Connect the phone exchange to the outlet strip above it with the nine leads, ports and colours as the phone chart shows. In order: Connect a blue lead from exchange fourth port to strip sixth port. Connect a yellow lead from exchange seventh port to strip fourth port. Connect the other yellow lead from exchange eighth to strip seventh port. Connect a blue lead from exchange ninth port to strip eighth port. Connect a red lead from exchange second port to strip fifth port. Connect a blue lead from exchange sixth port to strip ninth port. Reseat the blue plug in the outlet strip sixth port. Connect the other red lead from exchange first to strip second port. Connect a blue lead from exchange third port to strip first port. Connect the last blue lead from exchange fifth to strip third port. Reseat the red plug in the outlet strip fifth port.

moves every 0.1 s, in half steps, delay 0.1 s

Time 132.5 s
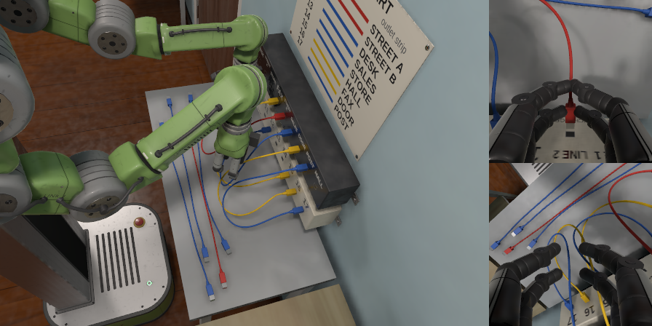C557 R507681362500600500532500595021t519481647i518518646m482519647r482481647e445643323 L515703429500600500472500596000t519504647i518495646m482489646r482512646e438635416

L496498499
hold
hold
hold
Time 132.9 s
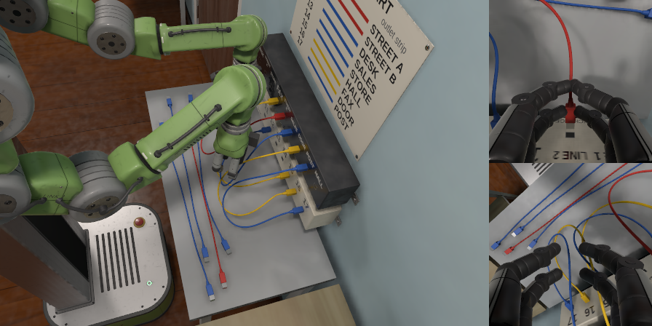C557 R507681362500600500532500595021t519481647i518518646m482519647r482481647e445643323 L514703428500600500472500596000t519504647i518495646m482489646r482512646e438635415

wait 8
L500498500
L504498501
L509498502
L509498502
L509498502
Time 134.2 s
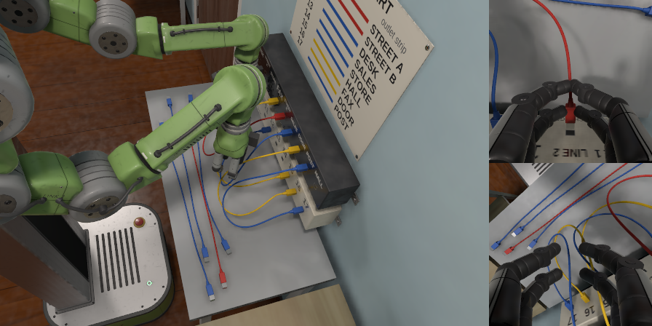C557 R507681362500600500532500595021t519481647i518518646m482519647r482481647e445643323 L516703429500600500472500596000t519504647i518495646m482489646r482512646e440634416

L509500502
L507500503
L506496502
L506496502
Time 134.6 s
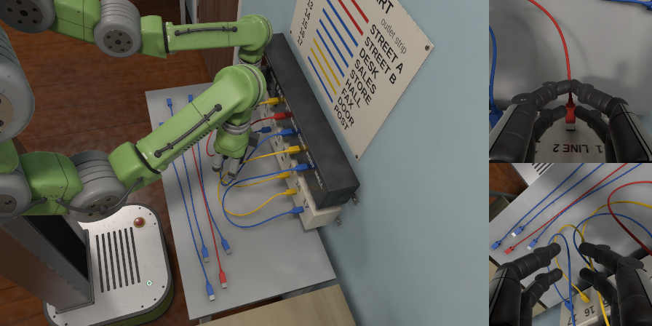C557 R507681362500600500532500595021t519481647i518518646m482519647r482481647e445643323 L518703430500600500472500596000t519504647i518495646m482489646r482512646e442634416

L507496501
L510494503
L513496503
L513496503
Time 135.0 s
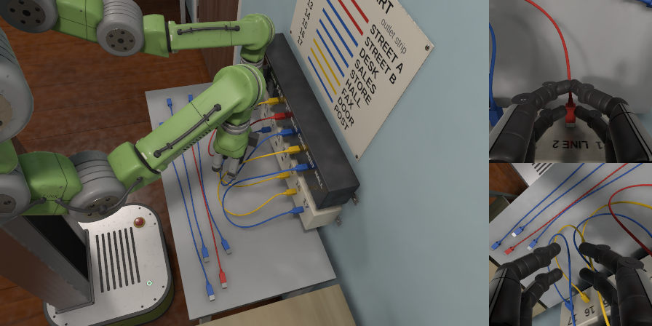C557 R507681362500600500532500595021t519481647i518518646m482519647r482481647e445643323 L519703430500600500472500596000t519504647i518495646m482489646r482512646e443633417

L513496503
L513496503
L513496503
L516496503
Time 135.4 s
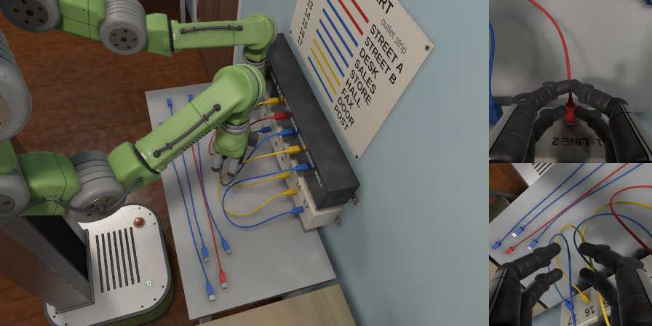C557 R506681362500600500532500595021t519481647i518518646m482519647r482481647e445643323 L520703430499600500473500596000t519504647i518495646m482489646r482512646e445632417

L517496504
L515496504
L513496503
L515496504
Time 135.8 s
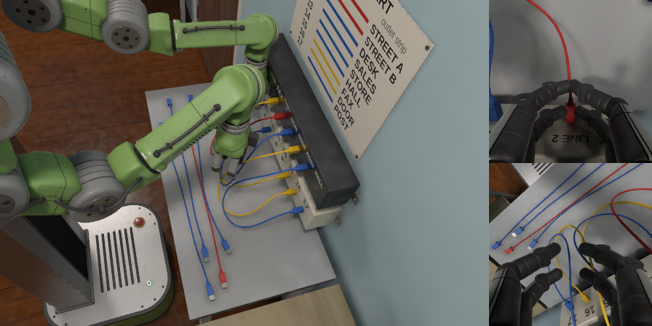C557 R507681362500600500532500595021t519481647i518518646m482519647r482481647e445643323 L521703431499600500473500596000t519504647i518495646m482489646r482512646e446632417

L517496504m500542470
L519496505
L520496504
L502502501500500500500
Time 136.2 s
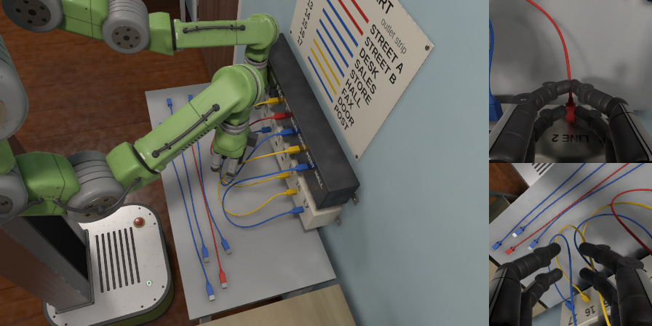C557 R506681362500600500532500595021t519481647i518518646m482519647r482481647e445643323 L521703431499600500473500596000t519504647i518495646m482489646r482512646e447632417

L502502501
hold
hold
hold
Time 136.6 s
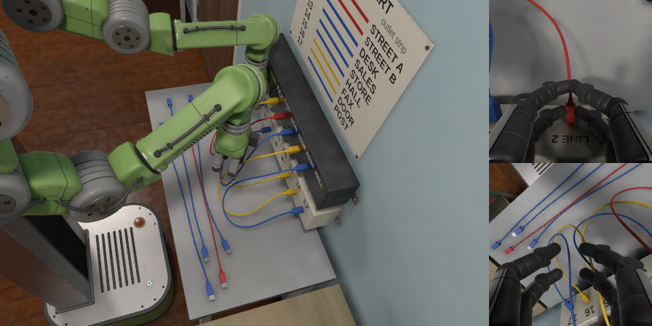C557 R507681362500600500532500595021t519481647i518518646m482519647r482481647e445643323 L521703431499600500473500596000t519504647i518495646m482489646r482512646e446632417

hold
L503500500
L498500499
L496500499
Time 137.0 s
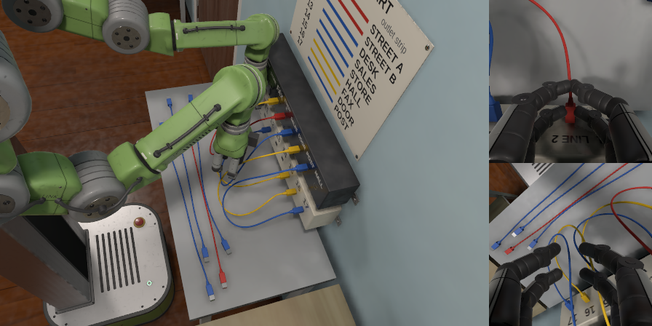C557 R507681362500600500532500595021t519481647i518518646m482519647r482481647e445643323 L521703431499600500473500596000t519504647i518495646m482489646r482512646e446632417

L494500498
hold
L494502498
hold
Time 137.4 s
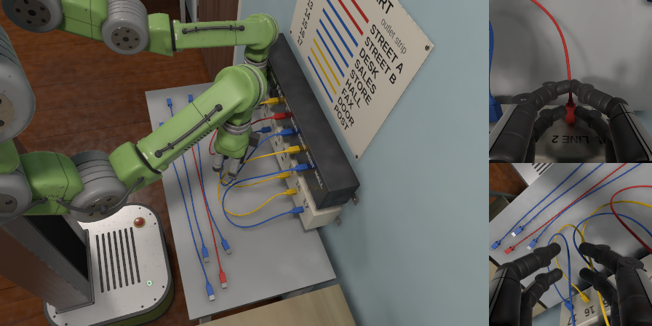C557 R507681362500600500532500595021t519481647i518518646m482519647r482481647e445643323 L521703430499600500473500596000t519504647i518495646m482489646r482512646e445632417

hold
R494510488500510500500 L494500498t499472480i500538471m500539473r500461474
R490524474500520500500e483510486 L496498499t500488491i500520487m500523488r500477488
R487536461500528500500e474514479 L496496499t500507499i500496499m500501499r500498499
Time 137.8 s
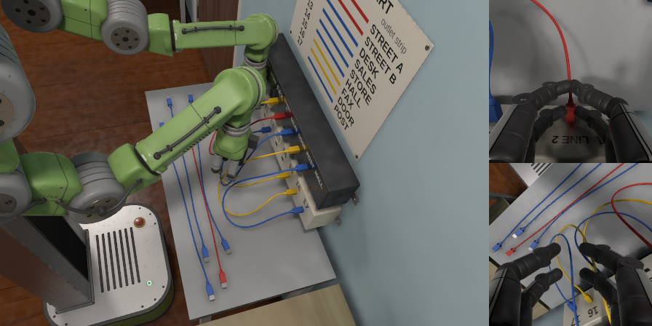C557 R506683360500600500539500592021t519481647i518518646m482519647r482481647e443645322 L521703430499600500473500596000t519505646i518495646m482489646r482512646e445632417

R486540457500534500500 L494494498t500514500i500486501m500493501r500506501
R487544456500538500500 L488486496m500492501r500507501
R490544456498538499500 L481478495m500492500r500507500
R491546457498536499500 L461472494500496500500m500496500r500503500
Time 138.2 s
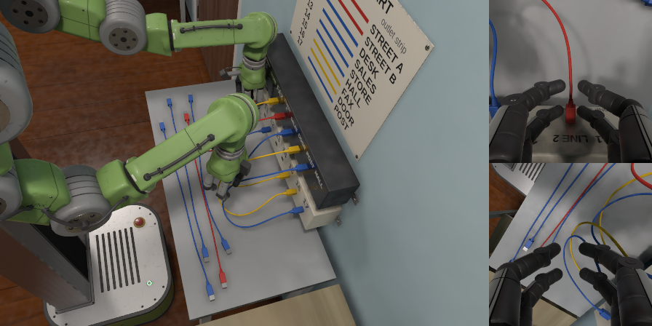C557 R504691352500600500559500581021t519481647i518518646m482519647r482481647e438648318 L519701430499600500473500596017t519517646i518484646m482483647r482518647e444633417

R493548458500536500500 L442470492499488502500m500499500
R496550461500536500500 L442482499499478502500m500501500r500499500
R499550460498536499500 L450498508500468500500
R502550463498536499500 L459512513500464503500m500501500
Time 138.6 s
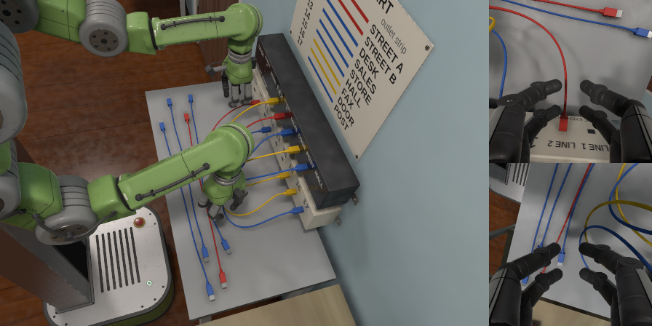C557 R503702343499600500578500563021t519481647i518518646m482519647r482481647e433652316 L509697429500600499462500593021t519518646i518481647m482480647r482519646e434633415

R503552464500536497500 L466518516500462503500
R505556468501536498500 L473520517500462500500
R508558471500536500500 L473522517500462500500
R509550479498530499500 L473522517500464500500
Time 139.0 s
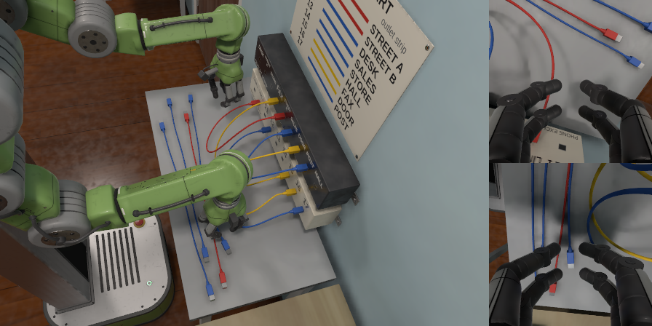C557 R505715335499600500593501537021t519481647i518518647m482519647r482481647e431654315 L501701433499600499435500576021t519519646i518481647m482481647r482519646e427635415

R510540488500520497500 L475522515500464500500
R504522495500510497500 L476522517500464500500
L476524517500464500500
R497498500500500500500 L475524515500462500500
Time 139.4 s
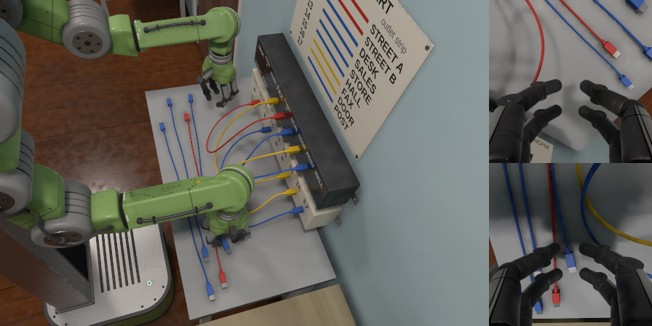C557 R507721334500600500596500527021t519481647i518518647m482519647r482481647e432655315 L497705436499600499419500559021t519519646i518481647m482481647r482519646e424636415

L475522515500462500500
L476522514500464500500
L475522515500464500500
L473522514500464500500
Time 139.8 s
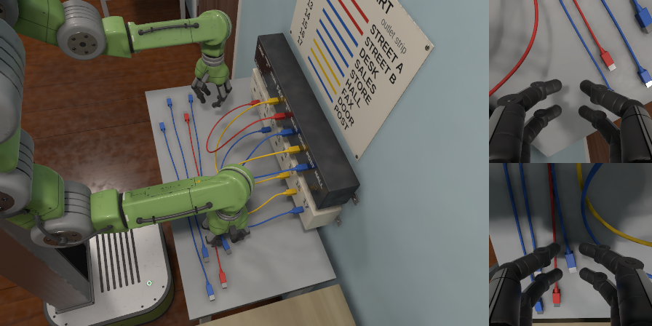C557 R506721334500600500596500528021t519481647i518518646m482519647r482481647e432655315 L492710440499600498406500535021t519519646i518481647m482481647r482519646e421637415

L470520514500462500500
L472518516502464501500
L472518516502464501500
L471520517500464500500
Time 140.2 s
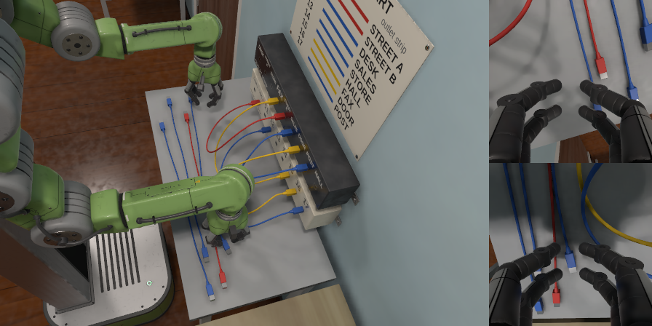C557 R506721334500600500596500528021t519481647i518518647m482519647r482481647e432655315 L486715443499600498400499505021t519519646i518481647m482481647r482519646e417638415

L471518517501462498500
L468518518501462498500
L471516517500464500500
L475514515500470500500
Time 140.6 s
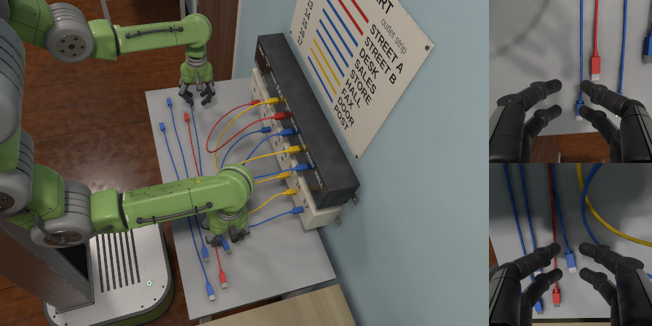C557 R506721334500600500596500528021t519481647i518518647m482519647r482481647e432655315 L480719447500600498402500481021t519519646i518481647m482481647r482519646e414639414

L483510512500478500500
L488506506502488501500
hold
hold
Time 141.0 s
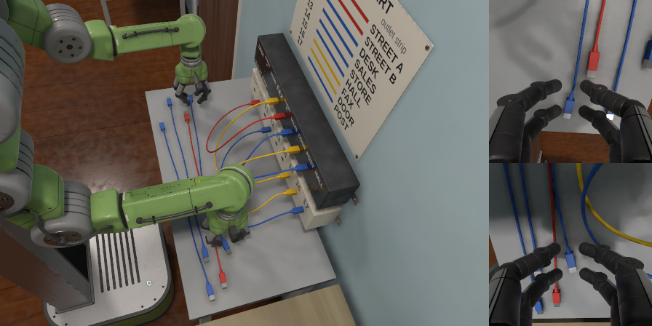C557 R506721334500600500596500528021t519481647i518518646m482519647r482481647e432655315 L477721449500600499405499468021t519519646i518481647m482481647r482519646e412639414

hold
R496508505t500503499i500498499m500497499r500503499 L496504502501510498500
R497518510t500506498i500492498m500492498r500508498 L495512506501518498500
R497524510t500502499i500498499m500498499r500503499 L495518506501520498500
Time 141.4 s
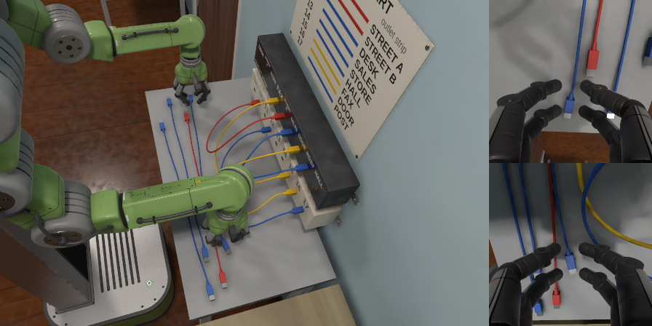C557 R506722334500600500596500528019t519482646i518517646m482518646r482483646e432655315 L477722449500600499404500472021t519519646i518481647m482481647r482519646e412639414

R497522507t500505499i500493498m500494498r500507498 L495520506501518498500
R497520503t500498501i500503501m500503501r500497501 L496522505
R499518502 L497520500
R497516500 L498516499
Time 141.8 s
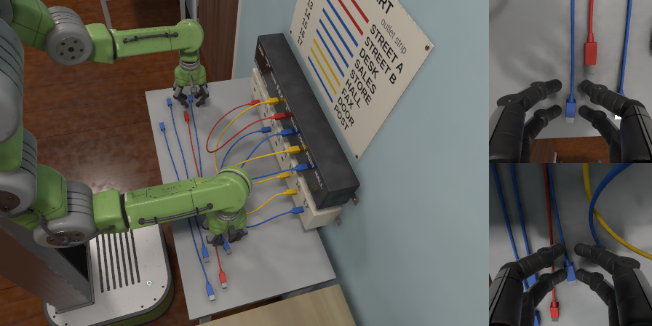C557 R506727336500600500596500528012t519485646i518513645m482514645r482487645e432656315 L477726451501600500402500482021t519519646i518481647m482481647r482519646e412641414

R498512499r500497501 L498512499
L498506499
Rr500499500
hold
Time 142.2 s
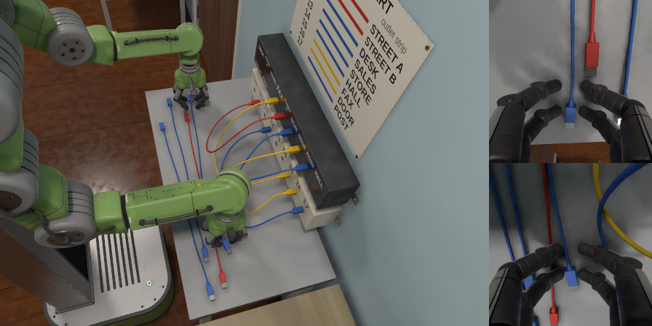C557 R506729336500600500596500528017t519483646i518516646m482517646r482483646e433656315 L476729450501600500402501482021t519519646i518481647m482481646r482519646e412641415

hold
Rt500504500i500496500m500496500r500504500 Lt500496500i500505500m500505500r500496500
hold
Rt500505500 Lt500496500i500505500r500496500
Rt500505500i500496500m500496500r500504500 Lt500496500i500505500m500505500r500496500
Rt500505500i500496500m500501500r500499500 Lt500496500i500505500m500505500r500496500
